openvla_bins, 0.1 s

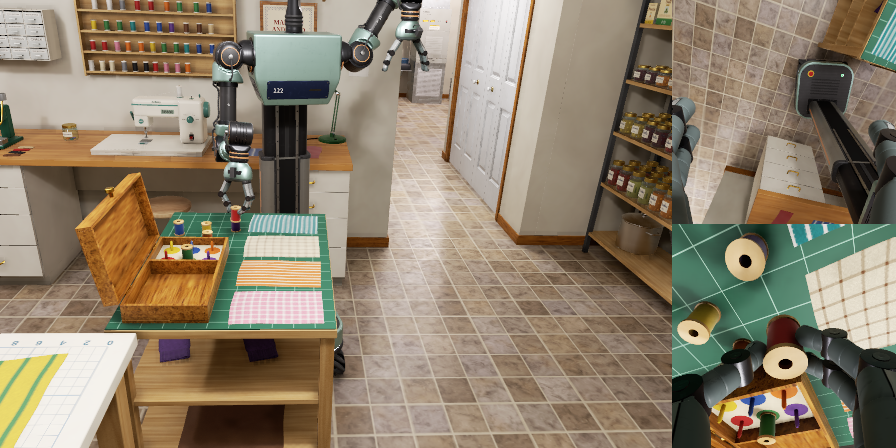R -313 -48 1652, -9 98 18, 97 13 -22, 21, tips 0 -21 145, 12 17 146, -12 18 146. L 237 -533 1792, -4 92 40, -95 9 -29, 126, tips 0 75 145, 12 -74 147, -12 -74 147. Base. Camera 1582, 3 -92 -40

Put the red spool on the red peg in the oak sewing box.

122 128 119 127 135 131 14 128 128 128 128 128 128 128 128 128 128 128 128 128 128 128 255 128 128 128 128 128 128 128 128 128 128 128 128
